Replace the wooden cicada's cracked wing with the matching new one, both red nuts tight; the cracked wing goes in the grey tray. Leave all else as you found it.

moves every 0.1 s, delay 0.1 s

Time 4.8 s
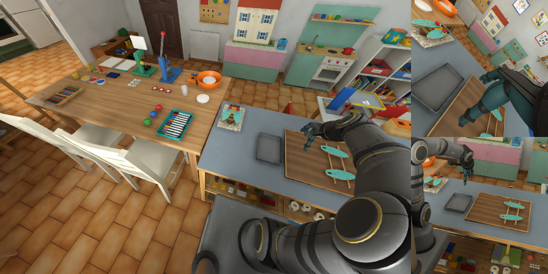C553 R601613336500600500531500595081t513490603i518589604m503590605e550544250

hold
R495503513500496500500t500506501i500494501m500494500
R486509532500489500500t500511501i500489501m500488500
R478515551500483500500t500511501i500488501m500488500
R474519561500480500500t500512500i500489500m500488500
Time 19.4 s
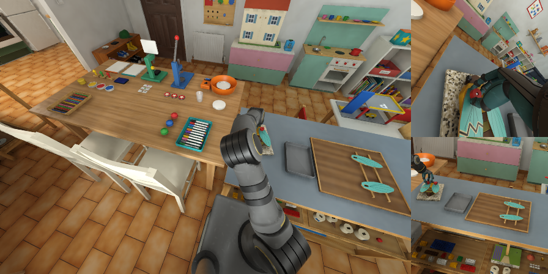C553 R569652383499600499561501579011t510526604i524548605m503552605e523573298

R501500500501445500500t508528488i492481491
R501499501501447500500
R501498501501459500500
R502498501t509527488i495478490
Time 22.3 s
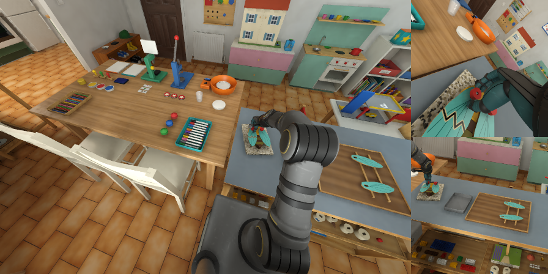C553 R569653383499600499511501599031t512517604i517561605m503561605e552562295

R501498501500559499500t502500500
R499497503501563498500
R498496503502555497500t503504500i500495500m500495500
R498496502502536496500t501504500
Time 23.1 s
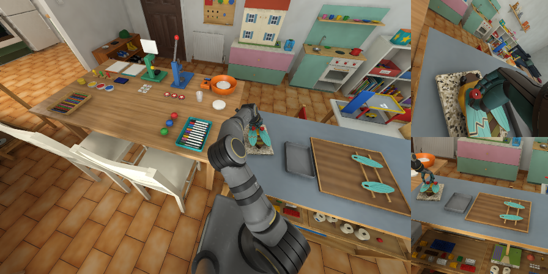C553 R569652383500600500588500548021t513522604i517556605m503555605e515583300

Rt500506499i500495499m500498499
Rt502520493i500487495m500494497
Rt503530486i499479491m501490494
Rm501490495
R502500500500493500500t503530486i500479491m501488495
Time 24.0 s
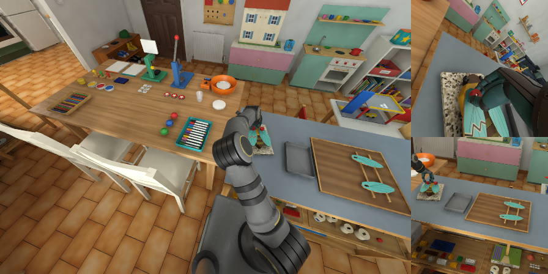C553 R569652384499600500574501567014t517525604i516552605m502551605e518578299

R501502499500446500500
R501501499500445500500
R501500500501445500500
R501499500502454500500e570495491
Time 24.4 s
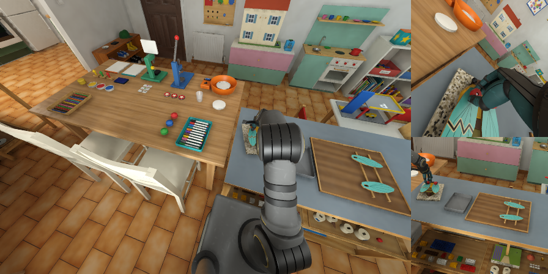C553 R569652384500600499525501597013t517526604i516553605m503551604e541564296

R501498500t497532484
R501499500501486501500
hold
hold
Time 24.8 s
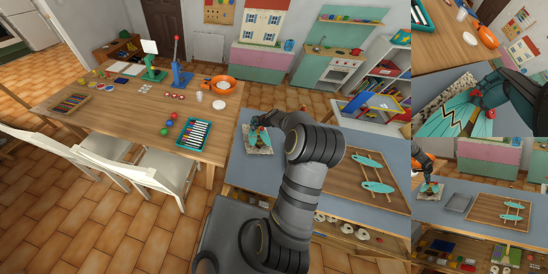C553 R569652383500600500492500600014t515526604i516553605m503552605e558562294

hold
hold
hold
Rt498518494i500488496m501494498
Rt501500500i500499500m500499500
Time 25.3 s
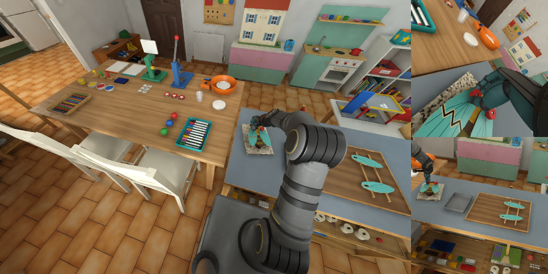C553 R569652383499600500492500600014t514526604i517552605m503552605e558562294

Rt500499500i500501500m500501500
R502500500t500499500i500501500m500502500
Rt499499499i500502499
Rt499498500i500502500m500503500
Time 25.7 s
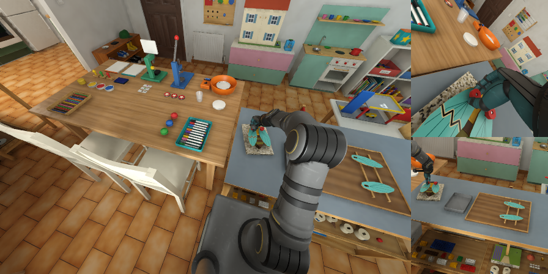C553 R569652383499600500492500600019t515523604i517555606m503554605e558562294

Rt499492500i500509500m500508500
Rt498488500i500513500m500511500
Rt498491500i501508500
Rt499496500
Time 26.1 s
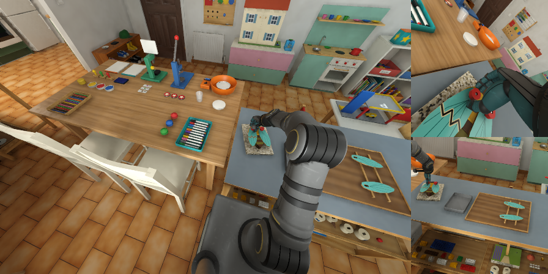C553 R569652383499600500492500600037t513514604i517565605m503563605e558562294

hold
Rt500501500
R503500505500503500500
R507500513500509500500
R509500519500511500500
R509499519
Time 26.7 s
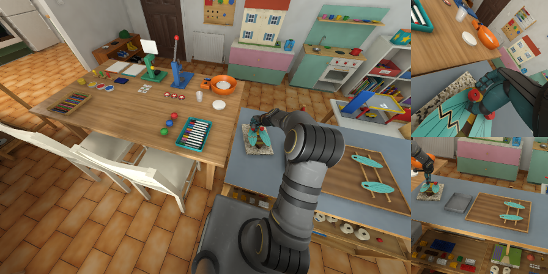C553 R570652385499600500495500600040t513513604i518566605m503566605e558563295

R506499517
R502498516
R496499514t502507500
R491499511t503508500
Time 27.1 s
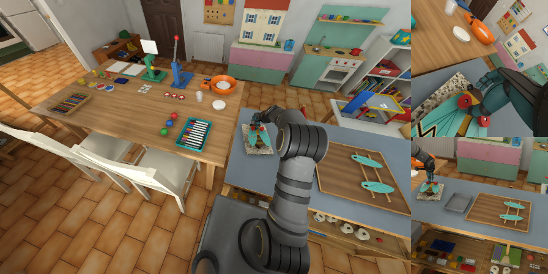C553 R572652390499600500502500600046t510508604i518566605m503566605e555567299

R487500506t505508501
R485500501t507506501
R486500495t508502501
R489500490
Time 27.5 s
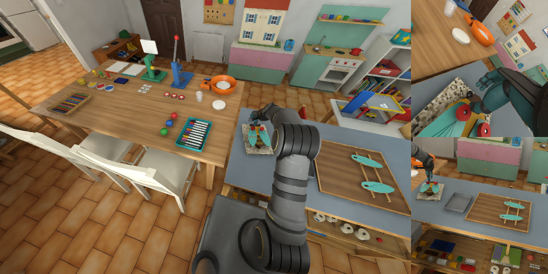C553 R569652393500600500502500600035t509519604i518566605m503566605e553568300

R494500487t505494500
R499501485t503493500
R505500487t501491500
R510500489t498490501
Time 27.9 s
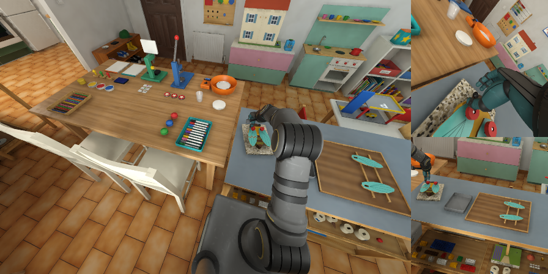C553 R566651390499600500502500600033t518520604i518566605m503566605e552566298

R513500493t495491501
R514500497t494493500
R515500503t492496500
R512500508t492501500
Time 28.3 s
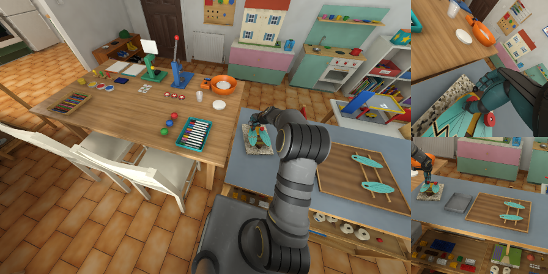C553 R569652388499600500502500600045t519508605i518566605m503566605e554564297

R508500512t493504500
R502499513t495507499
R497499513t498509499
R492499510t501510500
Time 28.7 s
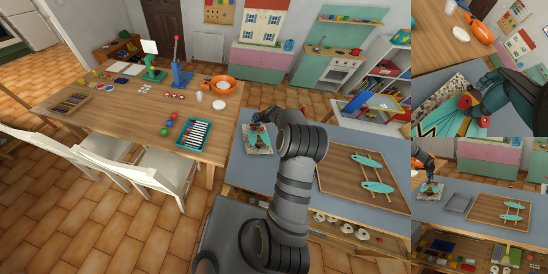C553 R572652391499600500502500600048t509505604i518566605m503566605e555567299

R489499506t504509500
R486499501t505507500
R487500496t507504500
R489500491t508500501
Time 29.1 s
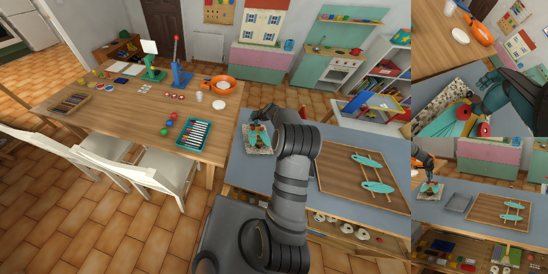C553 R569651393500600500502500600036t507517603i518566605m503566605e553568300

R493501487t508496501
R498501485t506492502
R504501485t504489502
R509501488t500488502
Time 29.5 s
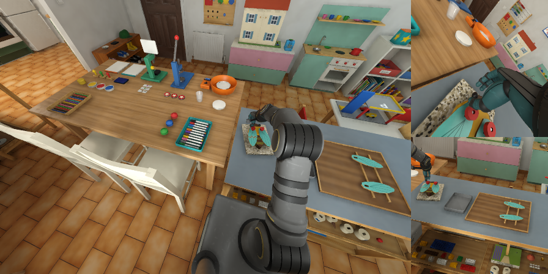C553 R566651390500600500502500600031t516523603i518566605m503566605e553566298

R513500492t496488501
R515500497t494491500
R515500503t492494500
R512500508t491499499
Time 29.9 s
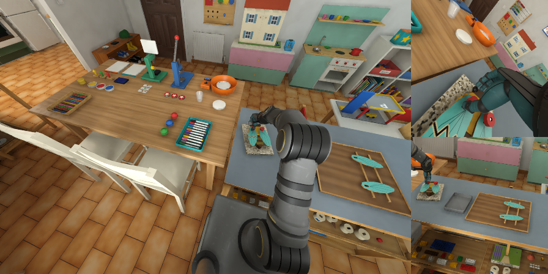C553 R569651388499600500502500600045t520509605i518566605m503566605e555564296

R507500511t492503499
R502499513t494507499
R497499513t497509500
R493499511t500510500
